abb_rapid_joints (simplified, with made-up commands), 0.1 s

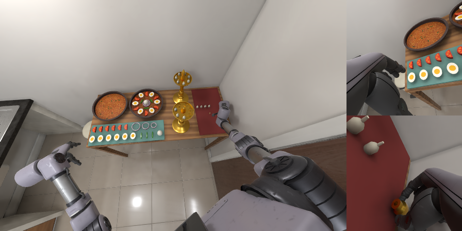R joints 3 29 42 -39 -30 62, 361 -675 847, -21 -46 -87, 81 -57 10, 10, tips 13 29 124, 22 65 126, 5 43 72, -11 41 64, -27 37 58. L joints 23 17 89 22 -79 -6, 583 361 1063, -7 -3 -100, -99 11 7, 96, tips 15 12 123, 26 -105 124, 5 -106 125, -16 -106 122, -40 -102 103. Torso joints 653. Base. Camera 210 -35 1744, 35 -24 -90, -57 -82 0
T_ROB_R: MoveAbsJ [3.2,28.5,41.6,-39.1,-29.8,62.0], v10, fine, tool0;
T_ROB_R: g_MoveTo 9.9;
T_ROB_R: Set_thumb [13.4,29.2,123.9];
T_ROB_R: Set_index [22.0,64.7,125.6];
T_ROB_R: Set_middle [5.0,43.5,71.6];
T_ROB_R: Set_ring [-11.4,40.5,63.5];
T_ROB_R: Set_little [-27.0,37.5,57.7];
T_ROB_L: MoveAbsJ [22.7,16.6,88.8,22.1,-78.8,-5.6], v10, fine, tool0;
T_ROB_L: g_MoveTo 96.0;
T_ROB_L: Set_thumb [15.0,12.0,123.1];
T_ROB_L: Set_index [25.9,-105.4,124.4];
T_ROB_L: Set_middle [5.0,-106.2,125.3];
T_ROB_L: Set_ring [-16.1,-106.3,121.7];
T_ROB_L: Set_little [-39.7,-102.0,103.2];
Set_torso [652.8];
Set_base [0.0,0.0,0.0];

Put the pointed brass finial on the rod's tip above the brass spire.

T_ROB_R: MoveAbsJ [3.1,28.6,41.9,-38.8,-29.9,61.7], v20, fine, tool0;
T_ROB_R: g_MoveTo 0.0;
T_ROB_R: Set_thumb [18.8,58.2,112.3];
T_ROB_R: Set_index [20.0,33.8,111.6];
T_ROB_R: Set_middle [5.0,43.5,68.7];
T_ROB_R: Set_ring [-11.4,40.5,60.6];
T_ROB_R: Set_little [-27.0,37.4,56.1];
T_ROB_L: Set_thumb [15.0,11.9,123.1];
Set_base [-0.1,0.0,0.0];
